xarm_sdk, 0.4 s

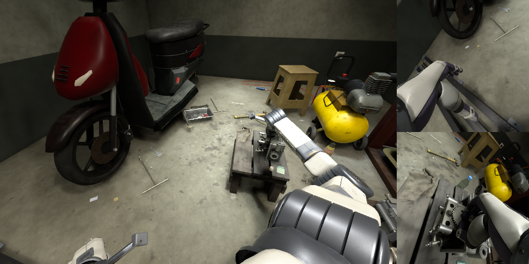R 352 -811 339, -1 -8 -100, 25 -96 8, 0, tips 17 35 106, 19 56 108, 6 44 70, -10 40 62, -21 39 55. L 382 11 347, 0 0 -100, -100 0 0, 96, tips 15 12 123, 21 -106 124, 4 -106 125, -13 -107 122, -28 -104 102. Base. Camera 113 -61 887, 58 -56 -59, -69 -72 0
right.set_servo_cartesian([352.0, -810.5, 338.8, 175.5, 1.6, 14.5])
right.set_gripper_position(0)
right.move_thumb(17.4, 34.8, 105.8)
right.move_index(18.6, 55.6, 107.6)
right.move_middle(6.0, 44.0, 69.7)
right.move_ring(-9.5, 40.1, 61.7)
right.move_little(-21.1, 39.3, 55.5)
left.set_servo_cartesian([381.6, 11.1, 347.1, -180.0, 0.0, -90.0])
left.set_gripper_position(850)
left.move_thumb(15.1, 12.0, 123.1)
left.move_index(21.1, -105.7, 124.2)
left.move_middle(4.0, -106.2, 125.3)
left.move_ring(-12.6, -106.9, 121.5)
left.move_little(-28.2, -104.4, 102.2)
base.move(0.0, 0.0, 0.0)

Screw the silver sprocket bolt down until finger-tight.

right.set_servo_cartesian([351.1, -808.7, 338.8, 175.3, -2.2, -33.6])
right.move_thumb(18.3, 38.7, 103.9)
right.move_index(19.8, 51.3, 105.6)
right.move_middle(6.0, 44.0, 64.9)
right.move_ring(-9.5, 41.2, 58.6)
right.move_little(-21.3, 40.6, 52.9)
left.set_servo_cartesian([381.7, 11.1, 346.9, -180.0, 0.0, -90.0])
base.move(0.0, 0.1, 0.0)
